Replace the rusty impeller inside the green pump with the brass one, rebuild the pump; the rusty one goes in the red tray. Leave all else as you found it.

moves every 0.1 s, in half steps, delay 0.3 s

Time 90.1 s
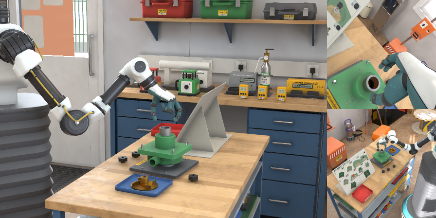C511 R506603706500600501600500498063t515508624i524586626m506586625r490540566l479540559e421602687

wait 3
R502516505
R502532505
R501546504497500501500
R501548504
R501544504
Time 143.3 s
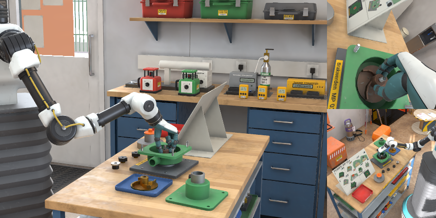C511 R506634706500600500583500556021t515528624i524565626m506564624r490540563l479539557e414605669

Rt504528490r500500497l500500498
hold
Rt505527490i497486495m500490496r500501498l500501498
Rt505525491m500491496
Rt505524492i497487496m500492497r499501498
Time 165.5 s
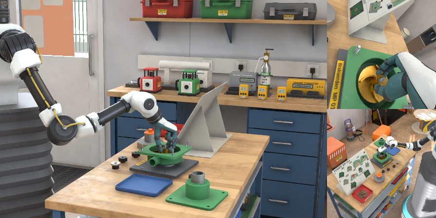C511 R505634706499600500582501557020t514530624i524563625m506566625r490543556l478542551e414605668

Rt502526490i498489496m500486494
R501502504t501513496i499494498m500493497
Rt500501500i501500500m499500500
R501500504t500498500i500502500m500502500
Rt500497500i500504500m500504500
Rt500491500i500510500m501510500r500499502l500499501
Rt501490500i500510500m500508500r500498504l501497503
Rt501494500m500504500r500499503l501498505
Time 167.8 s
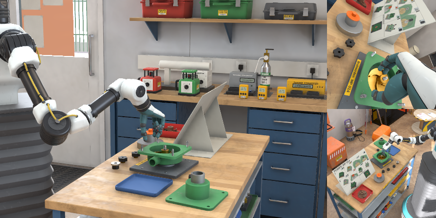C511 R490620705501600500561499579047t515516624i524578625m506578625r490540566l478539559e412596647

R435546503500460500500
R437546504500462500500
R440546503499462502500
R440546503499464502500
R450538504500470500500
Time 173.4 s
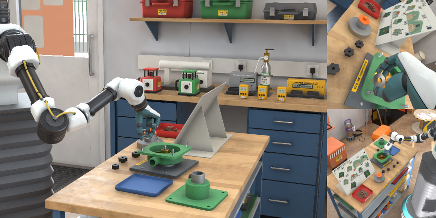C511 R488620704499600500558501581028t515526624i524568625m506569625r490543556l478542551e412594644

R554506508498530499500
R540506507499522497500
R523504506501514498500
R511502506t500511497i499495499m501493498
hold
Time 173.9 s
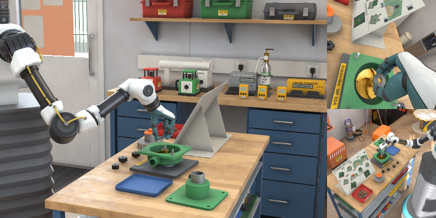C511 R504621706499600499580501560027t516526624i524567625m506569625r490543556l478542551e417601663

R501500504498500499500
hold
hold
R502514505
R502528505
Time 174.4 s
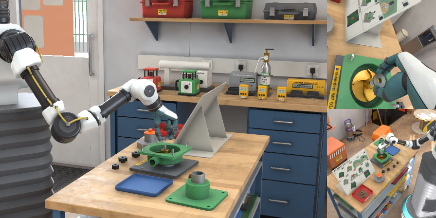C511 R506621705499600500582501557027t516526624i524568625m506569625r490543556l478542551e418601666

R502534505
R502528505
R502524505
R501524504
R501524504
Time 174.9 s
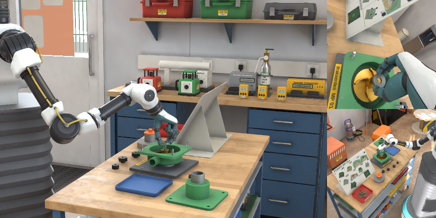C511 R506626706499600499582501557027t516526624i524568625m507569625r490543556l478542551e417603667

R501522504
R501514504
R501506504
hold
hold
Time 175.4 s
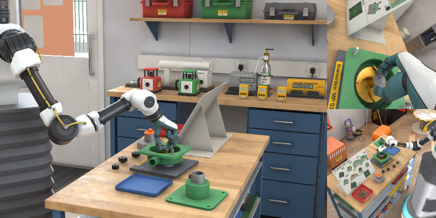C511 R506632706499600499582501557027t516526624i524567625m507569625r490543556l478542551e415604668

Rt500506499i499498500m500496499
Rt501500500i500499500m500499500
Rt500498500i500502500m500502500
Rt500496500i500504500m500504500
Rt499492500i500510500m500509500r500499502l500499501
Rt499492500r500497503l500500503
Rt500495500m500505500r500499505l500498505
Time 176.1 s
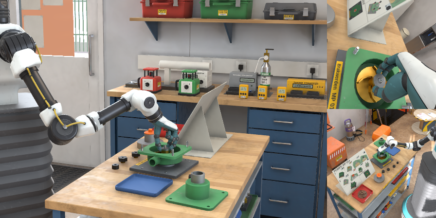C511 R506632706500600499582501557030t516524624i524568625m507570625r490543556l478542551e415604668

Rt500498500m500501500r500499503l500499503
Ri499500500r500500502l501498504
Rr500501504
Rr500500504l501499503
hold
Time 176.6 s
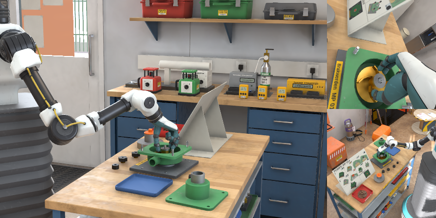C511 R506632706500600499582501557047t515516624i524578625m507578625r490541560l478540555e415604668

R501488504l500500501
R501466504r500499501l500500501
R487450502500492500500t500505500i500498500m500498500r500499501
R461448502500478500500t501520497i499490499m499490498r500500499l500501499
R439460500500466500500t500506499i500497499m500497499r500500501l501500500
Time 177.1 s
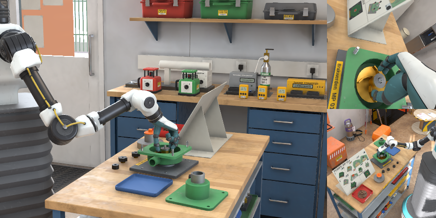C511 R506631706499600499582501557047t515516624i523578625m507578625r490541565l479539559e415604668

R430476501500462500500t502521495i499488498m500489497r500500499l500500498
R425494502502460501500t500493501i501502500m500501501r500500501l500500501
R425504504502460501500i501502501
R427520505501458503500
R427538505499458502500
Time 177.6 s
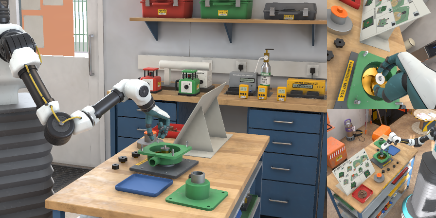C511 R495620705501600499570500571027t516529623i523571624m506571624r490540565l479539559e414599654

R427552505499460502500
R427558503500460500500
R429558503502460501500
R430556501501462503500
R442548503499468502500
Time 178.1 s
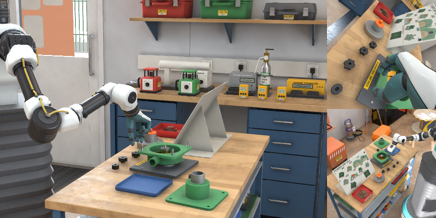C511 R476626704500600500541500591036t515521624i524573625m506572625r490540566l478539560e406591635

R456536504500476500500
R475524506500486500500
hold
R499506508499498502500
hold
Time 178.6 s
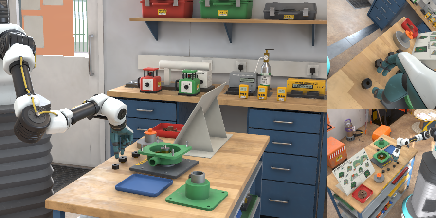C511 R460638703501600500512500599036t515521624i524573625m506572625r490540566l478539560e398589630

hold
R499520504
R496538501
R496548501
R499542504
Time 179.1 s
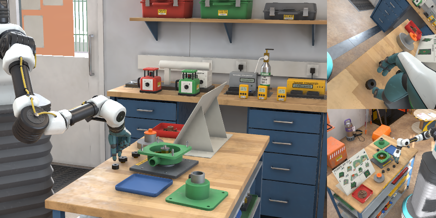C511 R458640703500600500510500600036t515521624i524573625m506572625r490540566l478539560e398590630

R502526505
hold
R502502507
Rt500505500i500495500m500495500
R500502506
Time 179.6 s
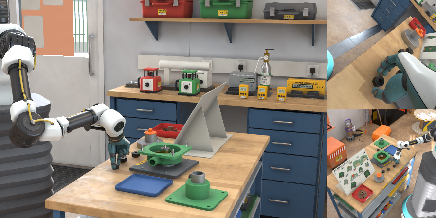C511 R457648702500600500510500600036t515521624i524573625m506572625r490540566l478539560e393595634

Ri500495500m500495500
Rt500503500i500495500m500495500
Rt500503500i500495500m500495500
hold
Rt499499500i500499500m500499500
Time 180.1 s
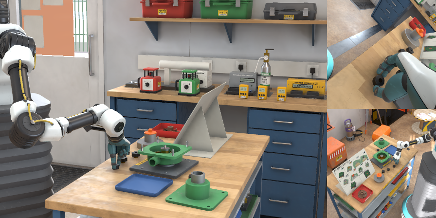C511 R458649702500600500510500600027t515526624i524568625m506568625r490540566l478539560e393595634

Rt500508498i499496499m500496498r500500499l501500499
Rt501517495i499492497m500493496r500500497l501500497
Rt502522493i498490497m500490496
Rr500500497l501500497
Ri498490497m499490496r500500497l501500498
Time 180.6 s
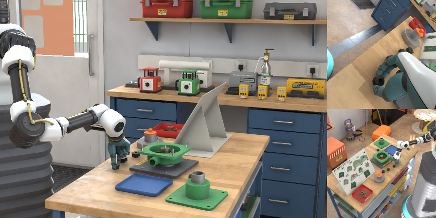C511 R458649702500600500510500600022t515527624i524563625m506564625r490540566l479539560e393595634

Rt502520494m499489496l500500498
Rr500500497l500500498
Rl500500498
Rm500490496r500501497l500501498
Rt501518494i499491497l500501498
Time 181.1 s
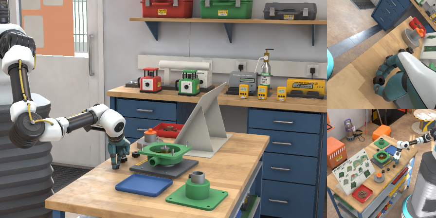C511 R458649702500600500510500600019t516529624i523562625m506563625r490540561l479539555e393595634

Rm500491496l500501498
R502492507t501517495i499492497r499501498
R502474507t501516495l500501499
R514452509498494499500r499501499
R535434510498488499500
R557424513500484500500t501519494r500501499
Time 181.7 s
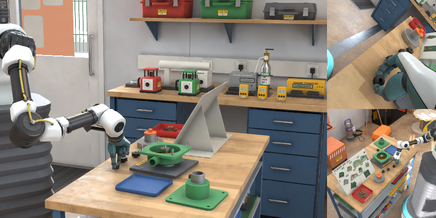C511 R458648702500600500510500600019t516529624i524562625m506563625r490541557l479541552e394595634

R572422512499480502500
R581426511499476502500t501520493i499491497m500490496
R583428511500474500500
R590442509500474500500
R602464511500472500500
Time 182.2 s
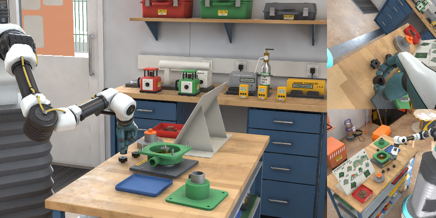C511 R467632702500600500499500600019t515529624i524562625m506563625r490542556l478541551e407588634

R604488512498470499500
R597498514498470499500
R585502512498474499500
R564502509498480499500t501519494
R542502506498486499500
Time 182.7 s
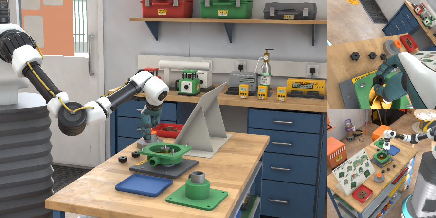C511 R491619704500600500475500597018t515529624i524562625m506563625r490543556l478541551e428591659

R520502503
Rt501518495i498492498
hold
hold
Rt501516495m500491496
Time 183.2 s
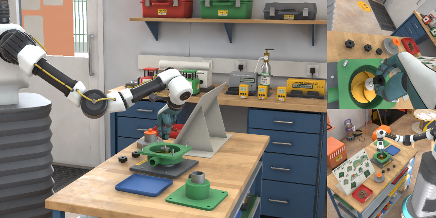C511 R506620706500600500460500592018t515529624i524562625m506563625r490543556l478541551e441582678

R501500504t501515496i499493498m500492497
R501504504t501514496i499494498m500493497
R499514504t501513496
R499526504
R499528504
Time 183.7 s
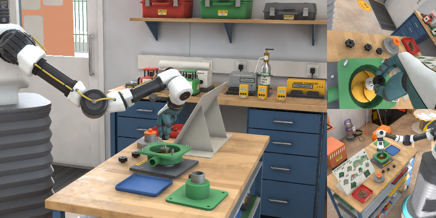C511 R506620705500600500460500592019t515529624i524562625m506563625r490543556l478541551e441583678

R499526504t501516496i499493498m499492497
R499522504t502519494i499492497m499491496
R499520504500512500500m499490496
R501512503498550499500
R501504503500580500500
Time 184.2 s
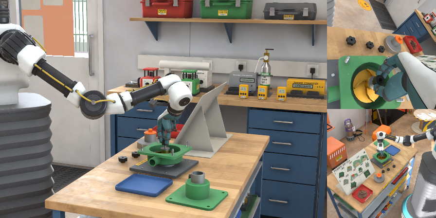C511 R506625706500600500460500592019t515529624i524562625m506563625r490543556l478541551e441584679

R499502504500562500500t501520493i498491497
R499502504502526501500
R501502504500506500500
hold
hold
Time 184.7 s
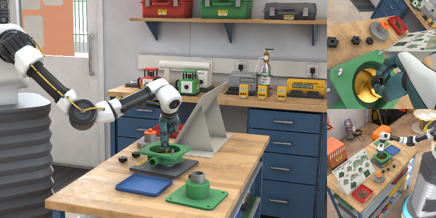C511 R506627705500600499500501600018t515529624i524562625m505564625r490543556l478541551e433591669

R501500504t501510497i499495499m500494498
R505498504t500499500i500499500m500499500
R524498504t500498500i500502500m500502500
R541500503500500500500t500497500i500504500m500504500
R535500503t499497500i499503500m500505500
R516500503
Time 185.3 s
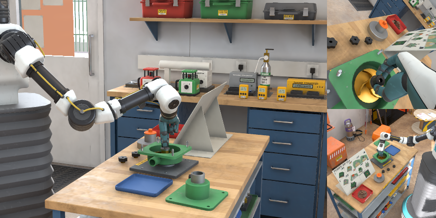C511 R506627706500600500501500600020t515528624i524562625m505564625r490543556l478541551e432591669

Ri500503500m500503500r500500503l500500503
Ri500503500r500499503l500499503
Rt500503500i500498500m501499500r500498510l501498508
Rt501513497i499492498m501493498r500498506l501498505
R501502504t501506499i500497499m500497499r500499506l501499504
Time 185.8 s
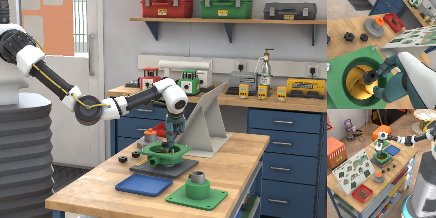C511 R512627706500600500501500600029t515524624i523567625m505569625r490542556l478541552e436588673

Rt502518495i499492498m500492497r500500499l500500499
R494500513t500500501i500500501m500500501r500500501l500500501
R481500525t500508498i500496499m500495499r500500498l500500499
R461500527t499488503i501506501m500505502r500500502l500500502
R440502514t501489502
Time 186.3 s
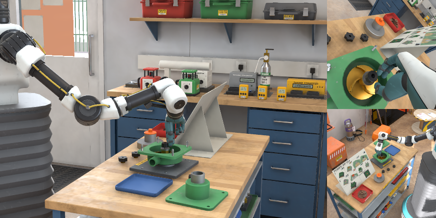C511 R511627706500600500501500600015t516534622i523563624m506564623r490540565l479539558e436588673

R439504494t508490503
R454506474t517497503i500502501
R500502470t512504501
R544502475t502504499
R567502495t498504499m500499500
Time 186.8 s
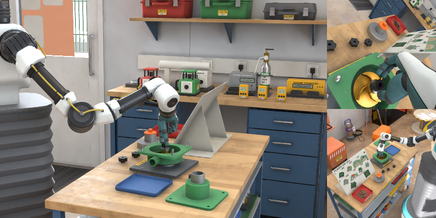C511 R503627707501600499501501600032t508520624i524566625m506567625r490540566l478539560e429593667

R567504514t497503499m499493499
R538504530i499495499m499493499
R495500539i499494499m500498500
R454498529i500499500m500501500
R433498511m500501500
